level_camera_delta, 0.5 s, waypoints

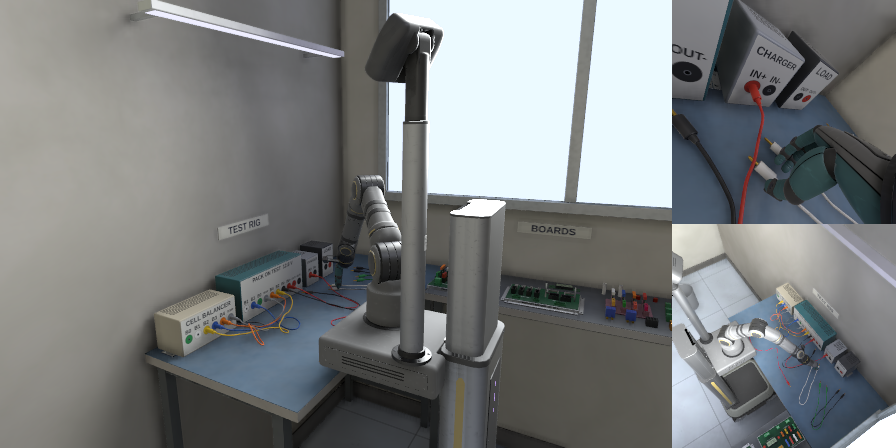R -4 600 1593, -11 99 -3, -5 2 100, 20, tips 13 23 105, 18 56 106, 3 56 106. Base. Camera 625, 0 22 98, 100 2 0

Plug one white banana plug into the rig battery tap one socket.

R498516500500500500501t500500500i500500500m500500500 B500500500
